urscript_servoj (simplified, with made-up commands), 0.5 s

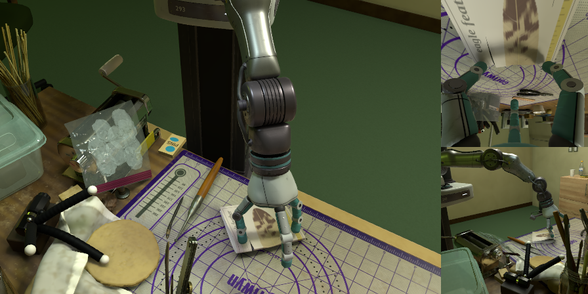R joints -25 80 47 31 -61, 587 250 45, 34 16 -93, 4 98 18, 91, tips 0 -52 124, 45 26 124, -45 26 123. Torso joints 641. Camera 988 254 618, -71 -16 -68, -22 98 0
servoj([-0.4424, 1.3975, 0.8157, 0.5410, -1.0575])
rq_move(61)
set_thumb([0.000, -0.052, 0.124])
set_index([0.045, 0.026, 0.124])
set_middle([-0.045, 0.026, 0.123])
set_torso([0.641])

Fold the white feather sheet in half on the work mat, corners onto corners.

servoj([-0.4419, 1.4432, 0.7751, 0.5351, -1.0584])
set_index([0.046, 0.026, 0.123])
